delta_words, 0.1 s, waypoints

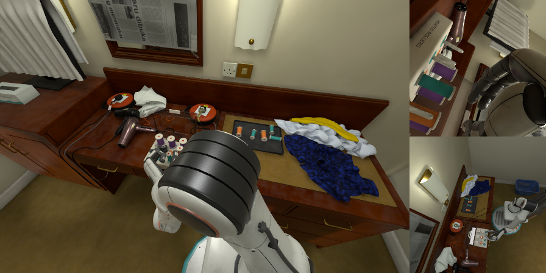R -165 592 435, 32 7 95, -94 -10 32, 29, tips 22 42 177, 33 92 178, 9 92 178, -14 57 93, -30 56 84. Base. Head 13 48. Camera 747, 0 74 67, 100 0 0

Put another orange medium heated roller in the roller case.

R right 46 up 25 away 29 tipnear 2 cw 13 tipleft 14t500499500i500500500m500501500r500500499l500500499 B500500500
